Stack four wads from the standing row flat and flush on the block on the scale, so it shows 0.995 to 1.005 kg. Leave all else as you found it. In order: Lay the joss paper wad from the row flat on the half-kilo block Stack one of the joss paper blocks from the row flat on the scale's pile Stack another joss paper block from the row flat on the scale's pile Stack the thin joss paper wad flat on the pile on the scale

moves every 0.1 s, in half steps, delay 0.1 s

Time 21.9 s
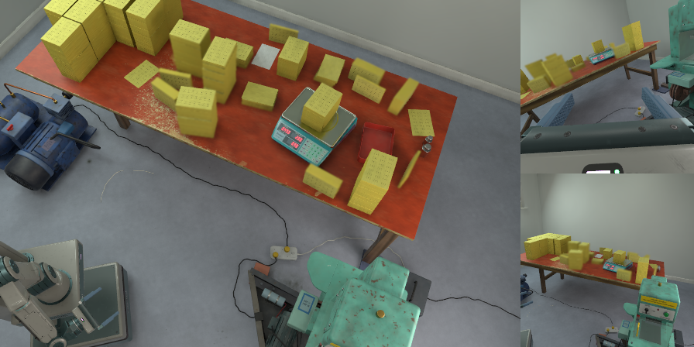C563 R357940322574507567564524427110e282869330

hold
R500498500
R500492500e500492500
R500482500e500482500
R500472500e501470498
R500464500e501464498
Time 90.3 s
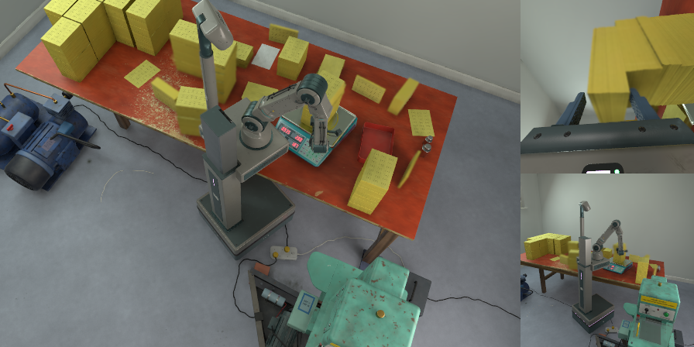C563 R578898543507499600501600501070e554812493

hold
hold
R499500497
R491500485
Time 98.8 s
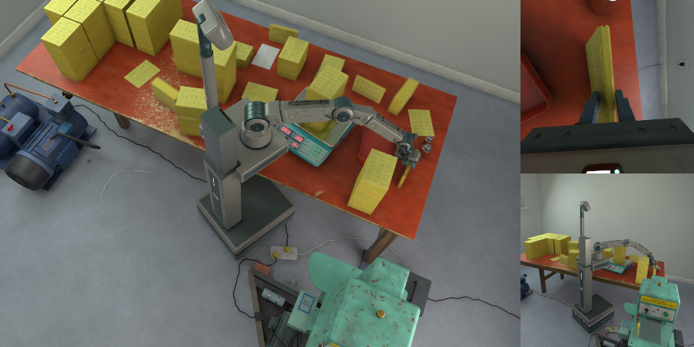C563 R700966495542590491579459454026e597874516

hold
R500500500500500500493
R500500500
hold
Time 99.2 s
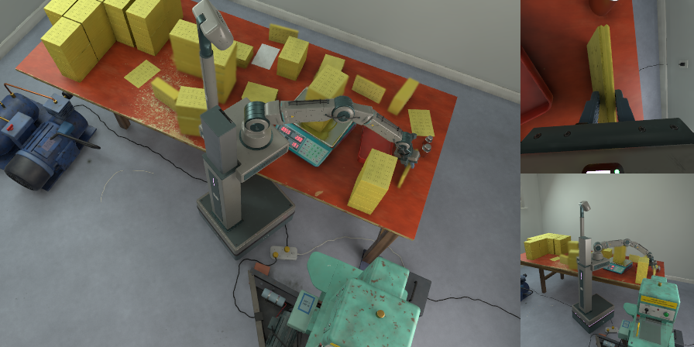C563 R700966495542590491579459454019e597874516

hold
R500500500500500500481
hold
hold
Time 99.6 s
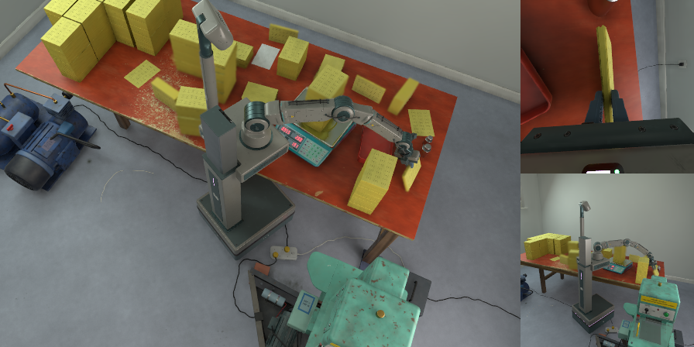C563 R700965495543590491578458454011e597873516

hold
hold
hold
R495480502
R491448505500498504500
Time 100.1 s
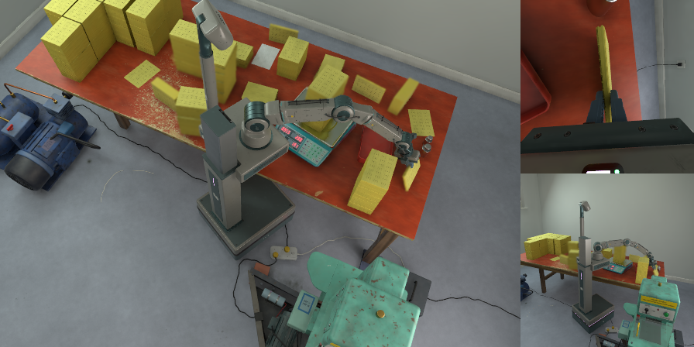C563 R700965495543590491578458454010e597873516

R487410510496496505500
R477394512490492507500
R469390517485490509500e470414528
R462392523482486512500
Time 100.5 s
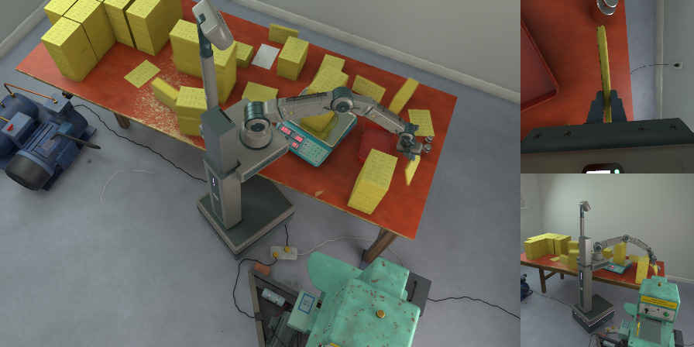C563 R697948497540591489581459459010e594862519

R453394527479484513500
R450396530476482516500
R443402532475482517500
R439406534473480517500
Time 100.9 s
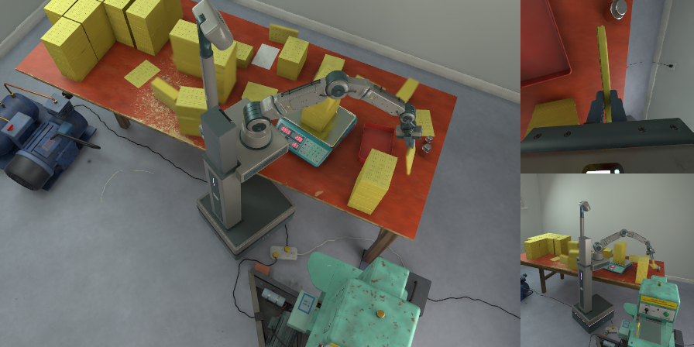C563 R688927502533592479589462474010e587845527

R436410535472480518500
R436412537470480518500
R436418537470478519500
R436422537470478519500
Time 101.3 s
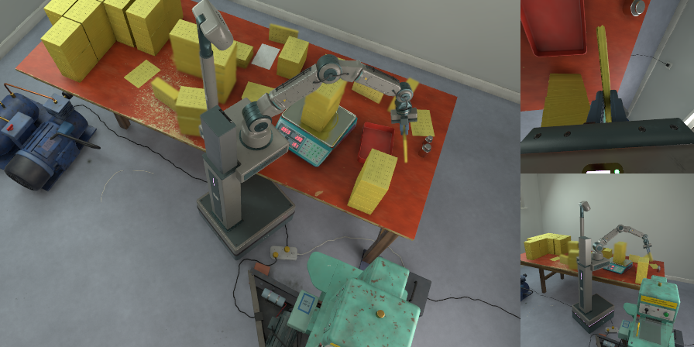C563 R676909509527590466595470494010e577833537

R436426535470478519500
R436430535470478518500
R436434537470478518500
R436434537470478519500
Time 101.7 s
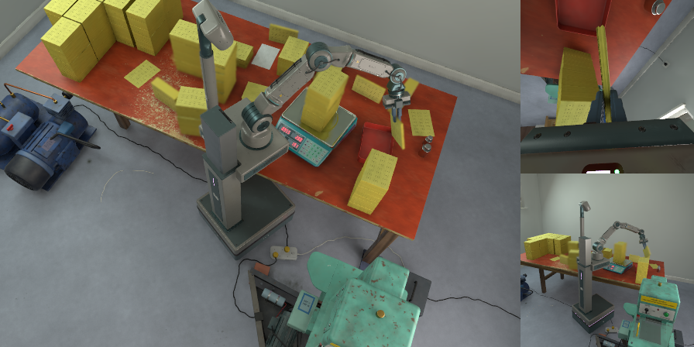C563 R663894517522585453597483514010e565824545

R437438538470478519500
R438440536470478519500
R438442536470480518500
R438444536470480518500
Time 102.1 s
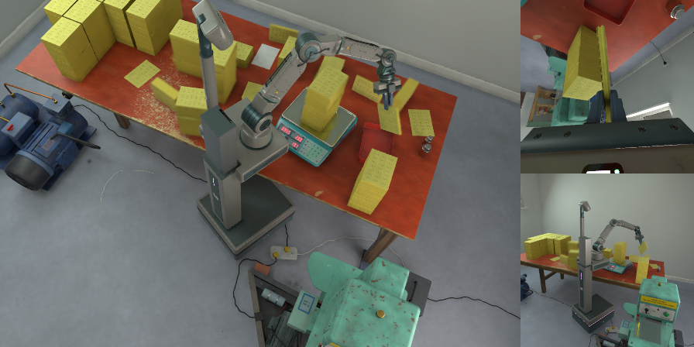C563 R650881524520577439595500531010e554817551

R439448539470478518500
R440448537470478519500
R438448536470478519500
R440452537472478518500
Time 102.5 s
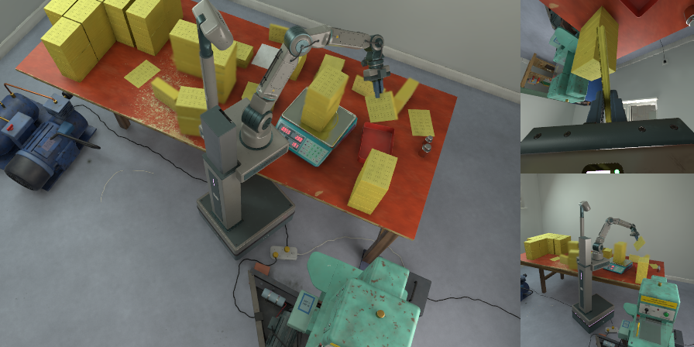C563 R638870532521566428588519543010e543812554

R439454539472478518500
R439456539470480518500
R441458540470480518500
R441460540470478518500
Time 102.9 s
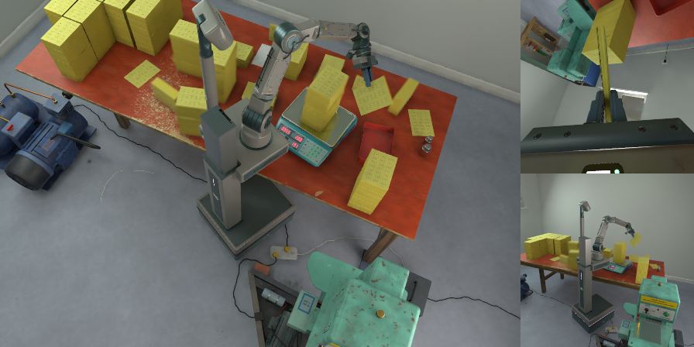C563 R626861540526553419577539550010e533808555

R442460538470478518500
R442462538470478518500
R443466541472480518500
R443468541472480518500
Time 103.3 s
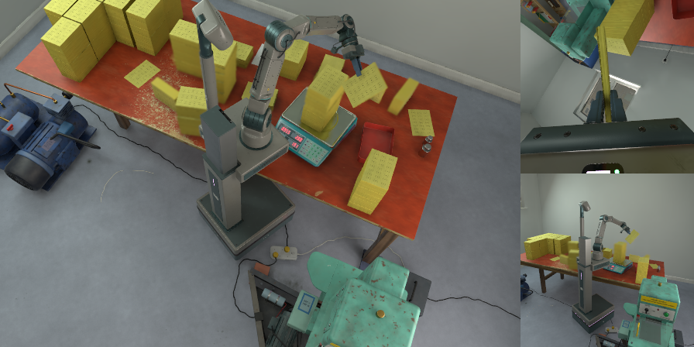C563 R614853548533540415563558552010e524805553

R441470540470478518500
R441472540470478518500
R442474542470478518500
R444476543470480518500
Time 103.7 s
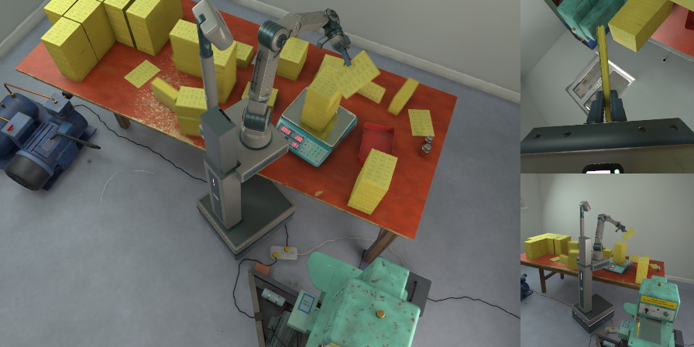C563 R603847556542528414547575547010e517802551

R442482542470478518500
R443486541472478518500
R443490541472478518500
R444494543470480518500
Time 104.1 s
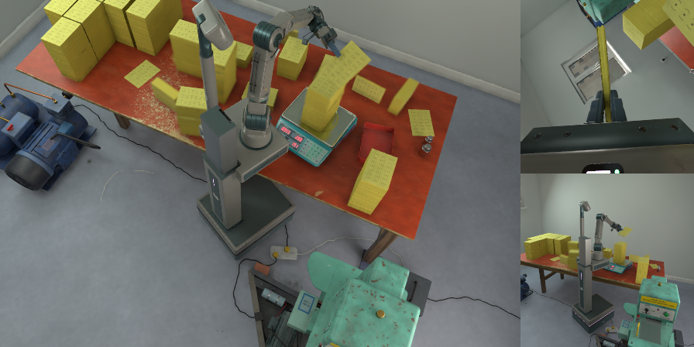C563 R591843565553517417530588537010e511801548

R443500545470478518500
R443506545470478518500
R442516542472478518500
R443530545473480517500
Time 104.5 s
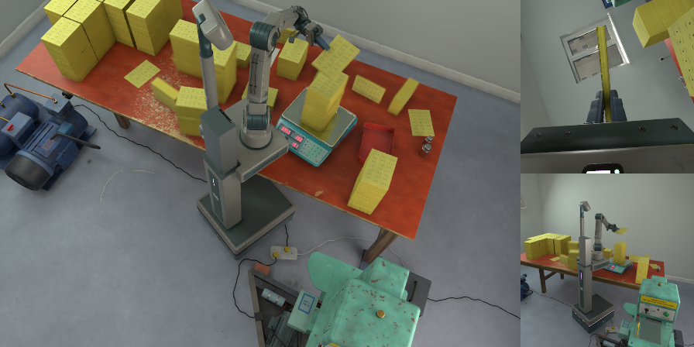C563 R580844574563508423514597521010e507800547

R445552546473480517500
R449572541474482515500
R463580530482486512500
R477578518490492507500
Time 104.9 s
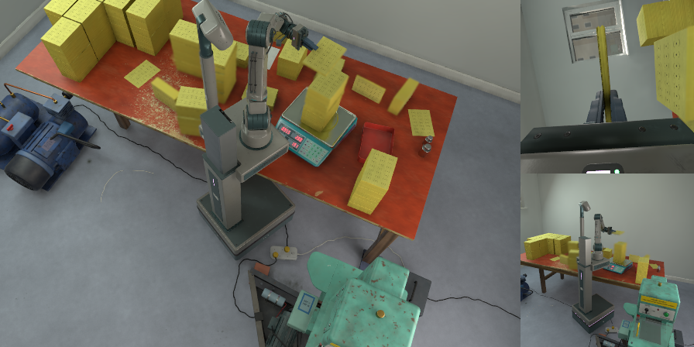C563 R569855582573501432501600503010e504802553

R490562507497496503500
R495544502499498502500
R498522499
hold
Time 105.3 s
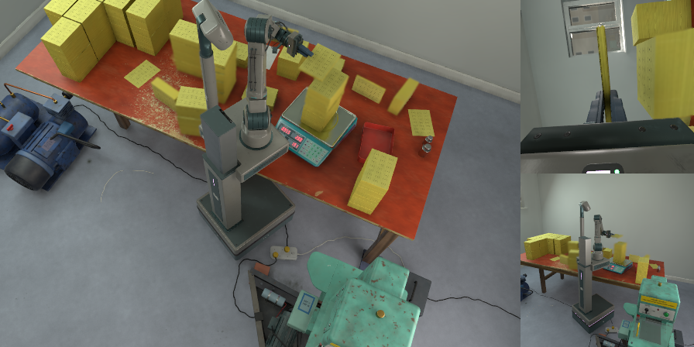C563 R566866584575501434499600501010e502806560

hold
hold
R513516495498502499500
R525536487497502497500
R538560484497502497500
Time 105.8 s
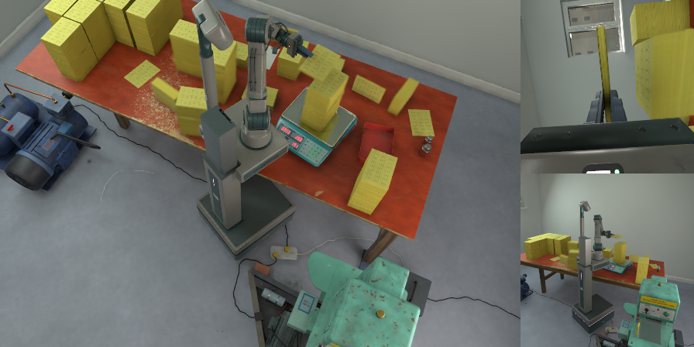C563 R567868584575501433499600501010e502806561

R538572484
R528574486
R517568490
R509550495
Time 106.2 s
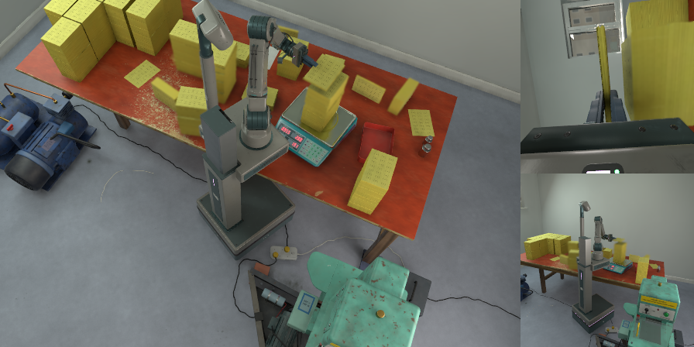C563 R574881580574499433500600499010e505812571

R503532499502500501516
R500516500
R498508499500500500500
hold
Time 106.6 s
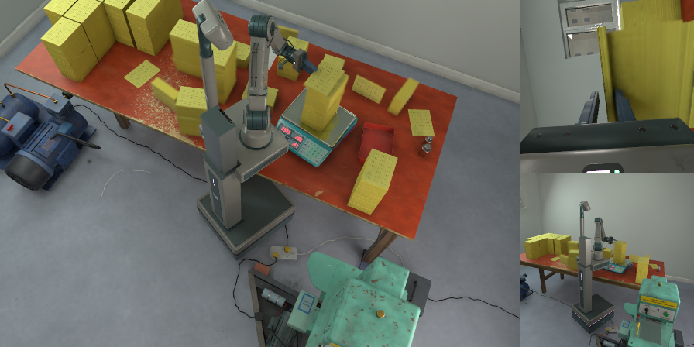C563 R575889580574500433500600500026e506816576

R500500500
hold
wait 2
R497500501
R488500508
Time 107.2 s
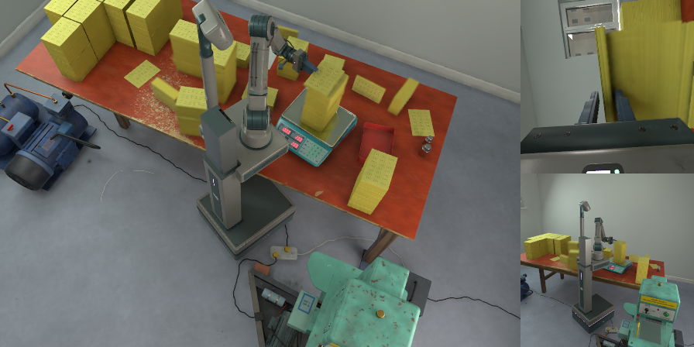C563 R575889580574499433500600500026e506816576

R478500515
R475500517
R475498513
R477482497
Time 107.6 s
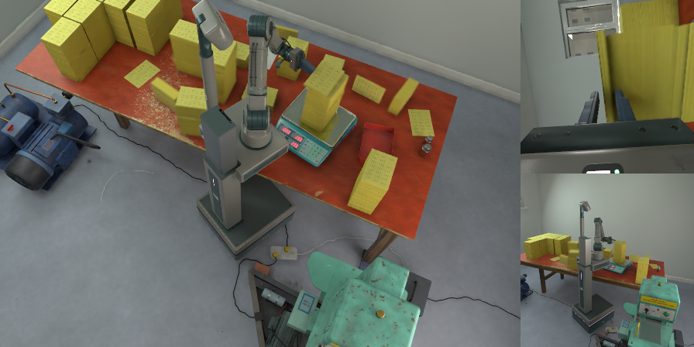C563 R571889582574499433500600500026e504817576

R481468483
R491472481
R504488486
R516498489
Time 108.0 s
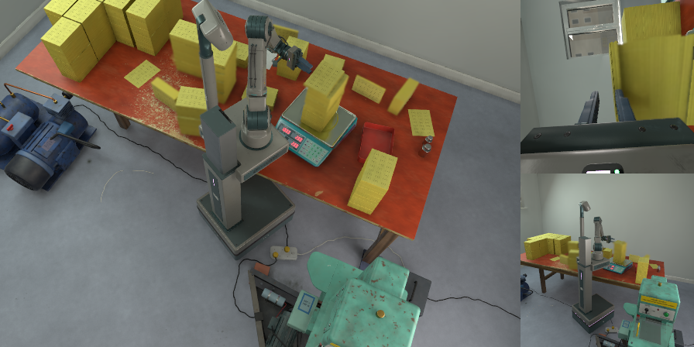C563 R568884580574500433500600500026e503813572

R525500483
R529500478
R528500482
R521500487
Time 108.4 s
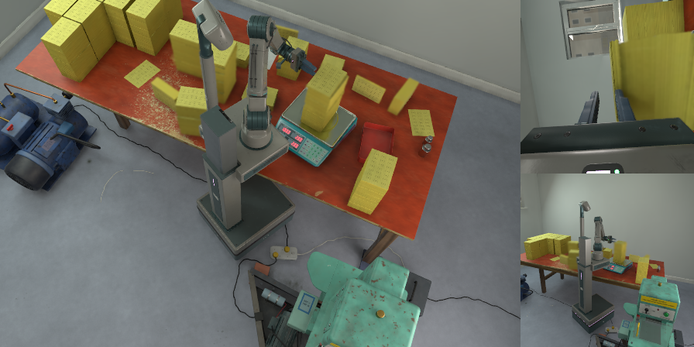C563 R573884577574499433500600500026e505813571

R515500491
R509500495
R500498500
R484488511
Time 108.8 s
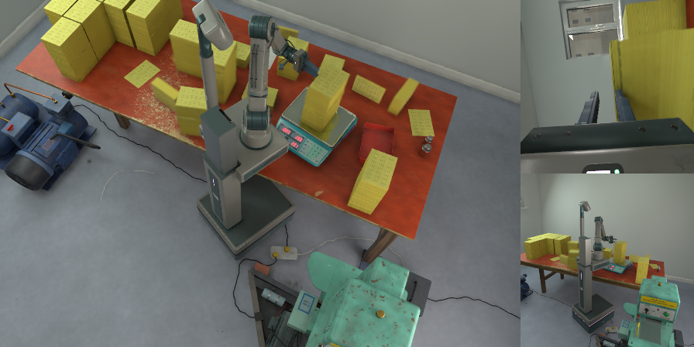C563 R576884575574499433500600500026e506812571

R470474524
R464444537
R466422542
R478420534
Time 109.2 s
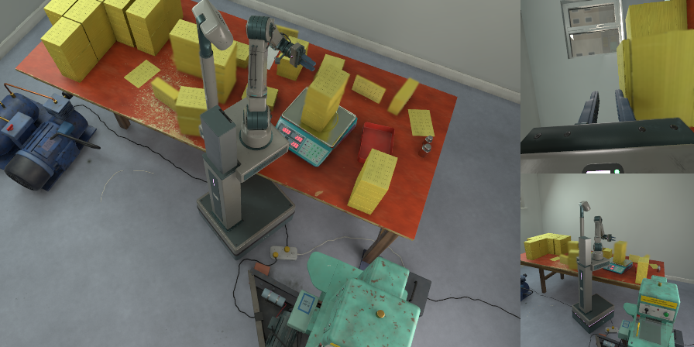C563 R570877581574500433500600500026e504810568

R492436523
R500464511
hold
R500498500
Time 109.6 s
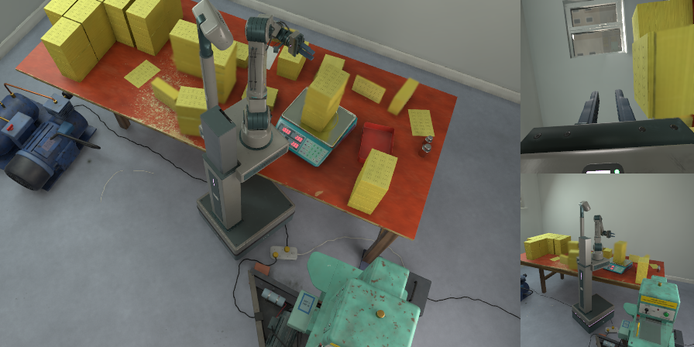C563 R568866585574500433500600500026e503807562

hold
hold
R482494490506500507534
R461488479513500515500
R438480466521500522500
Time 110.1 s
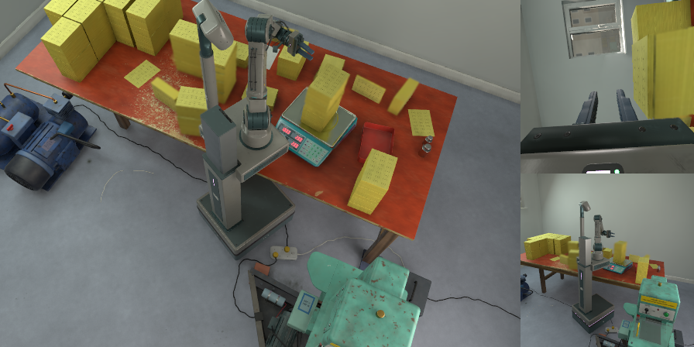C563 R566865584574503433498600502046e503806561

R427478462525500528500
R421478461527500529500
R419478460527500529500
R428478464523500527500
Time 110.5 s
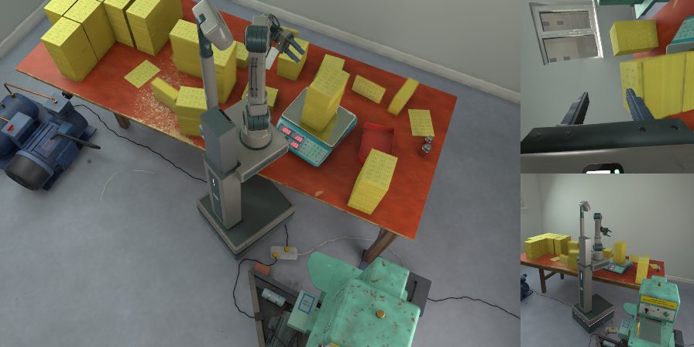C563 R551861577571528436480596519060e502798542

R439480469520500524500
R455486478514502517500
R467492486510502511500
R484496493
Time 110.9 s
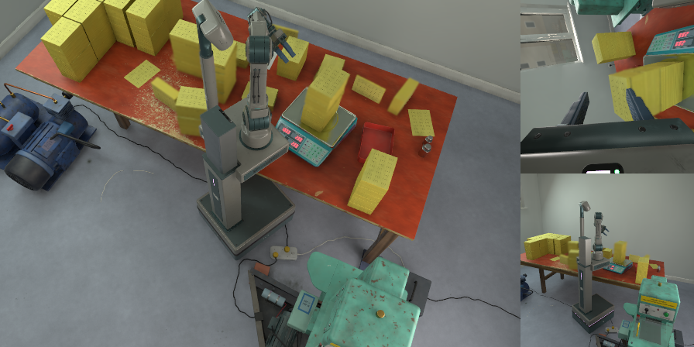C563 R540857571566546440466589531060e503795526

R495498498
hold
hold
hold
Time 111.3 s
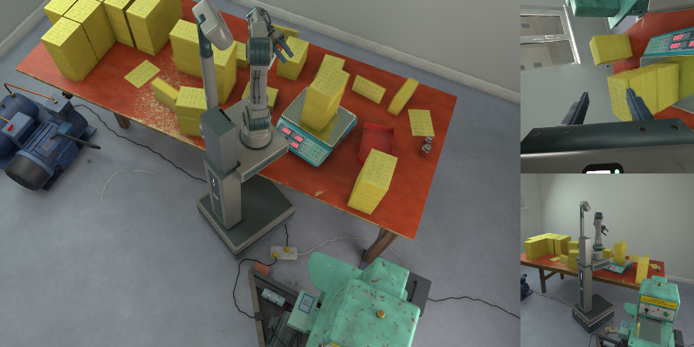C563 R539857571565547441465588532060e503795524

hold
hold
hold
hold
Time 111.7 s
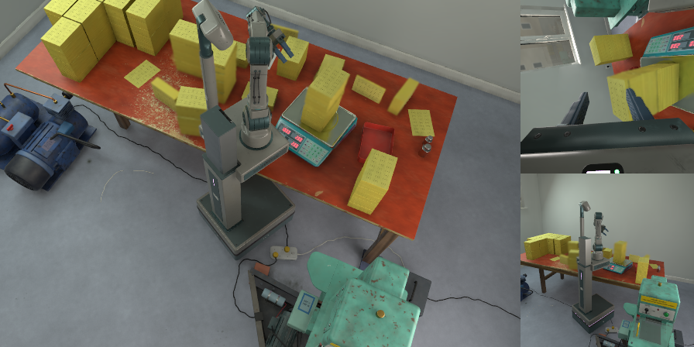C563 R539857571565547441465588532060e503795524

hold
hold
hold
hold
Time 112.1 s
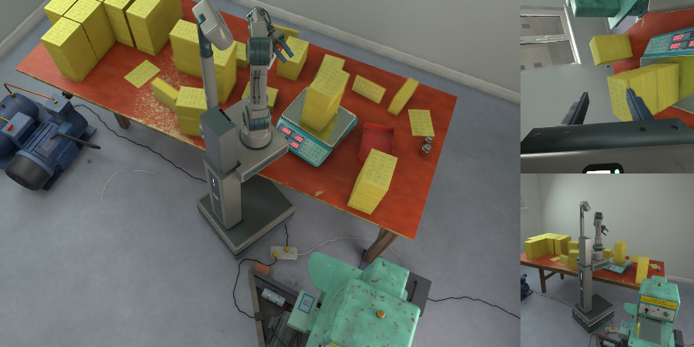C563 R539857571565547441465588532060e503795524

done
